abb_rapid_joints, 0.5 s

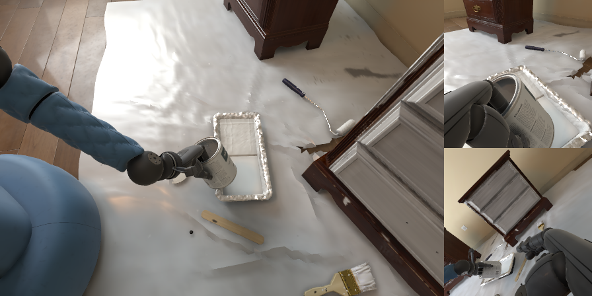R joints 52 44 -81 83 -16 39 131, 432 -79 370, -55 81 -20, 84 53 -13, 96, tips 17 -13 122, 29 106 123, 6 107 125, -18 107 121. L joints 6 16 6 73 146 47 -29, 391 529 179, 51 14 -85, 42 -90 11, 0, tips 17 -33 123, 24 -48 124, 6 -47 123, -13 -51 121. Torso joints 7. Camera 552 329 761, -26 43 -87, 83 56 3
T_ROB_R: MoveAbsJ [52.5,44.2,-80.8,82.6,-15.9,38.9,130.7], vmax, fine, tool0;
T_ROB_R: g_MoveTo 96.0;
T_ROB_R: Set_thumb [16.8,-12.7,121.9];
T_ROB_R: Set_index [29.1,105.9,123.5];
T_ROB_R: Set_middle [5.6,107.0,124.6];
T_ROB_R: Set_ring [-18.0,106.8,121.1];
T_ROB_L: MoveAbsJ [5.9,15.9,6.1,73.2,146.2,47.2,-28.7], vmax, fine, tool0;
T_ROB_L: g_MoveTo 0.0;
T_ROB_L: Set_thumb [16.9,-32.8,122.9];
T_ROB_L: Set_index [23.6,-48.4,124.3];
T_ROB_L: Set_middle [5.6,-47.4,122.8];
T_ROB_L: Set_ring [-12.9,-50.8,121.1];
Set_torso [7.5];

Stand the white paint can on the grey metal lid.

T_ROB_L: MoveAbsJ [-6.4,15.1,-1.2,78.6,139.2,54.5,-39.5], vmax, fine, tool0;
T_ROB_L: Set_thumb [19.8,-61.3,111.0];
T_ROB_L: Set_index [21.6,-26.7,112.4];
T_ROB_L: Set_middle [5.6,-45.9,122.1];
T_ROB_L: Set_ring [-12.9,-45.1,118.3];
